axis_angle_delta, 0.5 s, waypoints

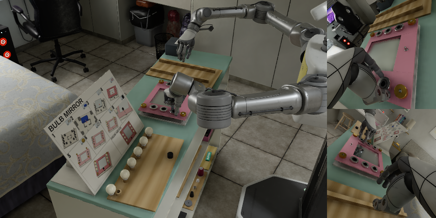R 695 -251 947, 6 16 -98, 30 94 17, 36, tips 14 25 134, 26 77 136, 6 76 135, -11 44 71. L 624 127 877, 0 0 -100, -64 76 0, 20, tips 14 -24 134, 16 -74 136, 7 -47 73, -11 -45 65. Base. Camera 243 1255 1740, 29 -76 -59, -93 -36 -1

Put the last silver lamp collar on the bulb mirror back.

right position: 0.0 0.0 0.0; gripper: 3.7; thumb: 0.0 -0.1 0.0; middle: 0.0 0.1 0.1; ring: 0.0 0.0 0.0
left position: 0.2 0.3 1.2; rotation: 0.13 0.87 0.48 0.1; gripper: 2.9; thumb: -0.1 0.7 0.0; index: 0.0 -0.9 -0.1; middle: 0.0 0.0 0.1; ring: 0.0 0.0 0.1
base: 0.0 0.0 0.0
